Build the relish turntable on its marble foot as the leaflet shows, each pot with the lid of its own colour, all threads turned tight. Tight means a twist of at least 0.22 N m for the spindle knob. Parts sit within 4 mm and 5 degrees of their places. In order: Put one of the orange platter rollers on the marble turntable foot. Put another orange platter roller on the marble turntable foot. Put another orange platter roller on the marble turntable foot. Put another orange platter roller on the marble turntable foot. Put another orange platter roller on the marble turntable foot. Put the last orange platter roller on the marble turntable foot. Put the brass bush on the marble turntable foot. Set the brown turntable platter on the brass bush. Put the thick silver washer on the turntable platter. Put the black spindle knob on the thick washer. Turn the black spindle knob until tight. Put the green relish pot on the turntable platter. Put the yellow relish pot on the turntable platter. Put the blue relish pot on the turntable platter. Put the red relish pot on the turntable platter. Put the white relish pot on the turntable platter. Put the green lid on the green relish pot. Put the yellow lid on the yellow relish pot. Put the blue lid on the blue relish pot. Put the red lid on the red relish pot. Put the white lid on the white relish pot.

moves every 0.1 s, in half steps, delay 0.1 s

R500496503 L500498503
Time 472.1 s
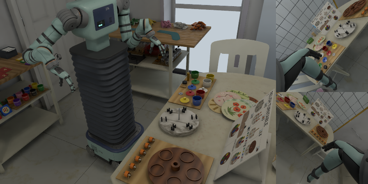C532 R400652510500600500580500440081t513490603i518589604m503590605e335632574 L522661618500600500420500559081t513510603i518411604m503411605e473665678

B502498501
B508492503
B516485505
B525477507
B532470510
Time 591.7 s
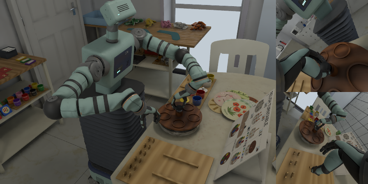C532 R502676457500600500586500550052t513507605i520572605m505572605e411632438 L544695512499600500600501503024t514479604i520443605m505442605e558651581

L499496504501582498500t499474491
L500496503501564498500
L500496503500536497500
L498496503
hold
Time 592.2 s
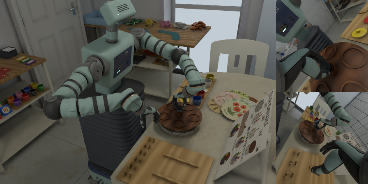C532 R502676458500600500586500550052t513507605i520572605m505572605e411632438 L544695512500600500580500440024t513479604i520443605m505442605e550645566

L498498503500500500500
Lt500480494i499509498m500510497
L498496503500498500500t500493498i500503499m500504499
L498496503500496500500t500501500i500499500m500499500
L499498504500494500500t500501500i500499500m500499500
L500498503500490500500t500501500i500498500m500498500
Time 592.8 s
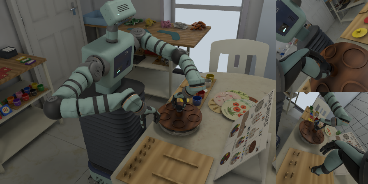C532 R502676458500600500586500550052t513507605i520572605m505572605e411632438 L544695512500600500581500441027t513481604i520442605m505442605e550645566

L499496502500470500500t500501500i500498500m500498500
L498496503500446500500t500506500i499494500m500494500
L499498504500422500500t500506500i499492500m500494500
L499498504498406499500t500504500i500495500m500496500
L499498502498398499500t500501500i500499500m500499500
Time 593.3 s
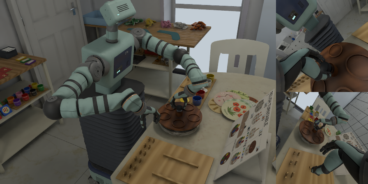C532 R502676457500600500586500550052t513507605i520572605m505572605e411632438 L544695512500600501597500477038t513486605i520436605m505435605e555649575

L499498502499396502500t500499500
L500498503499396502500
L500496503498396499500e512524578
L499496502498396499500
L499498502497396500500
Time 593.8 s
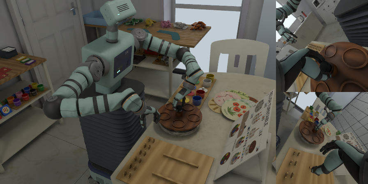C532 R502676458500600500586500550052t513507605i520572605m505572605e410632438 L544695512501600501573499569040t513487605i520435605m505434605e562656598

L498498503497396500500
L498498503497396500500e498506516
L500496503497396500500
L502496501500396500500
L500498500500396500500
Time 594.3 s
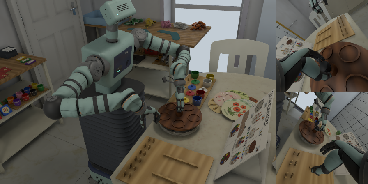C532 R502676458500600500586500550052t513507605i520572605m505572605e411632438 L544695512499600500482500598039t513487605i520435605m505434605e562657605

L499496502500396497500
L500496503500394497500
L500496503501398498500
L499496502501414498500e482476423
L499496502502434497500e496440435
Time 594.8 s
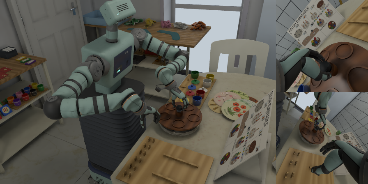C532 R502676458500600500586500550052t513507605i520572605m505572605e411632438 L544695512499600499408499539039t513487605i520435605m505434605e558658588

L500496503502462497500
L500494503
L500496503500498500500
hold
Lt500497500i500503500m500503500
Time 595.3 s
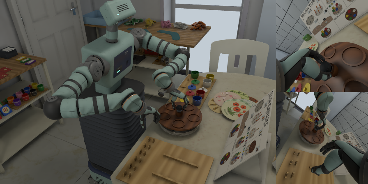C532 R502676458500600500586500550052t513507605i520572605m505572605e411632438 L544695512500600500400500509039t513487605i520435605m505434605e557650579

L499498502500502500500t500495500i500505500m500505500
L498496503500504500500m500505500
L498496503500506500500t500495500i500505500m500505500
L500496503500510500500t499496500i500505500m500505500
L500498503500530500500t499501500i500505500m500505500
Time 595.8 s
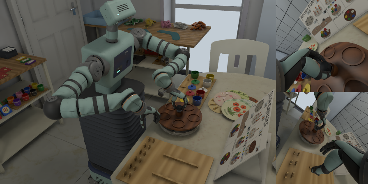C532 R502676457500600500586500550052t513507605i520572605m505572605e411632438 L544695512500600500401500511030t513482605i520440605m505440605e557650580

L499498504500554500500t500494499i500502500m500502499
L498498503499578502500t501482495i499506498m500505497
L498498503499596502500t502473491i498511496m500510495
L498498503500604500500t503474491i498513496m500511496
L499498502500604500500t502478493i499512497m500510497
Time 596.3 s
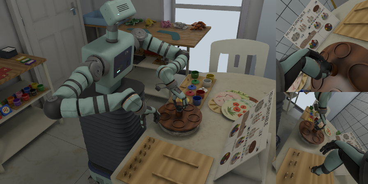C532 R502676458500600500586500550052t513507605i520572605m505572605e411632438 L544695512499600500423499564025t513479604i520441605m505442605e560658594

L499498502500604500500t503476492i499514496m500511496
L499498502500604500500
L498498503499604502500
L498498503500604503500
L499498502502604501500
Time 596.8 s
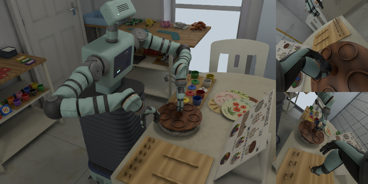C532 R502676458500600500586500550052t513507605i520572605m505572605e410632438 L545695512500600500512500599024t512479604i521441605m505442605e564654606

L498498503500604500500
L498498503500606500500
L498496503500606500500
L498496503500604500500
L498496503500604500500
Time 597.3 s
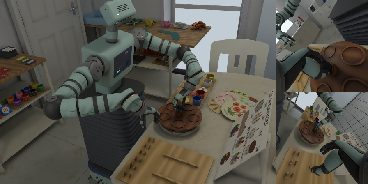C532 R502676457500600500586500550052t513507605i520572605m505572605e410632438 L545695511500600501590500544024t512478604i521441605m505442605e561652591

L496496505500604500500t505476492m499512496
L496496505500600500500
L499496504500586497500
L499496504500566497500
L501496506501536498500t504479493i498512497m500509497
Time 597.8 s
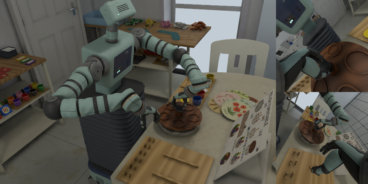C532 R502676457500600500586500550052t513507605i520572605m505572605e411632438 L544696511499600500588501453024t513479604i521441605m505443605e552646569

L501496506501512498500t504477492i498513496m500510496
Lt503480493i498512497m500508497
Lt503477492i498513496m500510496
L499496504500500500500t503476491i498514496
hold
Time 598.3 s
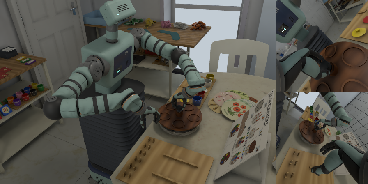C532 R502676458500600500586500550052t513507605i520572605m505572605e411632438 L544696511500600500579501439024t514479604i520441605m504443605e550644565

hold
Lm501510496
L499496504500500500500
hold
L499496504
hold
Lt502477492
L501496506498496499500t501489497i499507498m500505498
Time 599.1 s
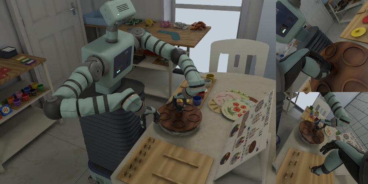C532 R502676457500600500586500550052t513507605i520572605m505572605e411632438 L544696511499600501578501438024t514479604i520441605m505443605e549644565

L501496506500492497500t500501500i500499500m500500501
L501496506501492498500m500499500
L501496506500492500500t501501500i500498500m500499500
L501498506498478499500t501501500i500498500m500498499
L499498504498456499500t501503500i500497500m500497500
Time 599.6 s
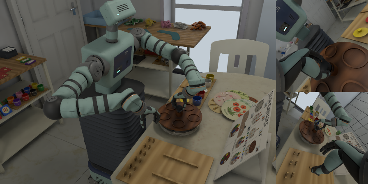C532 R502676457500600500586500550052t513507605i520572605m505572605e411632438 L544695511500600500583500444029t514482604i520439605m505441605e550644566

L499498504500430500500t500506500i500495500m500494500
L498498503500410500500t499506500i500497500
L499496502500398500500t499503500
L499496502499394502500t499500500m500499500
L499498504497396500500
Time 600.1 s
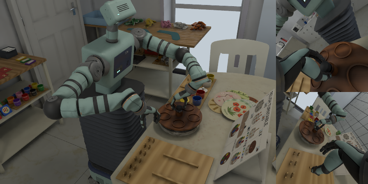C532 R502676458500600500586500550052t513507605i520572605m505572605e411632438 L544696511501600501598499518040t513487604i520435605m505434605e558650582

L499498504497396500500
L499496502499396502500
L499496502499396502500
L499496502497396500500
L498496503498396499500
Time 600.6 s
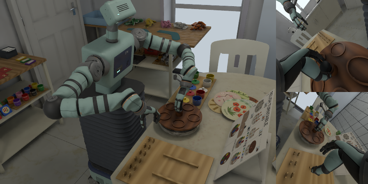C532 R502676458500600500586500550052t513507605i520572605m505572605e410632438 L545696512500600501539499592039t513487604i520435605m505434605e564652603

L498496503498396499500e498508499
L499496502497396500500
L500496500497396500500
L500496500498394499500
L499496502501394498500
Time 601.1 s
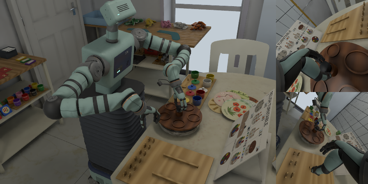C532 R502676458500600500586500550052t513507605i520572605m505572605e411632438 L544696512499600500444500583039t513487604i520435605m505434605e563653601

L499498502501396498500
L499496502501408498500
L499496502501424498500
L500496503501450498500
hold
